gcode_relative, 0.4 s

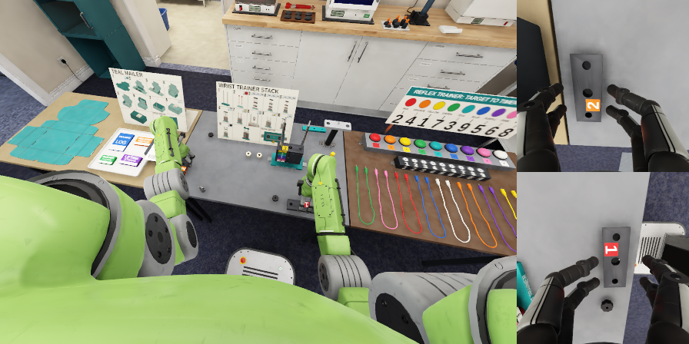R 427 -132 64, -1 0 -100, -100 -4 1, 63, tips 18 -13 146, 18 66 147, -18 66 146, -18 -13 147. L 509 477 42, 0 1 -100, 3 -100 -1, 63, tips 18 13 147, 18 -66 147, -18 -66 147, -18 13 147. Base. Camera 99 14 792, 49 10 -86, 19 -98 0

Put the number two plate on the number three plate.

T2 G91 G1 X0.1 Y0.4 Z-17.0 A0.0 B0.0 C0.0 S63.2
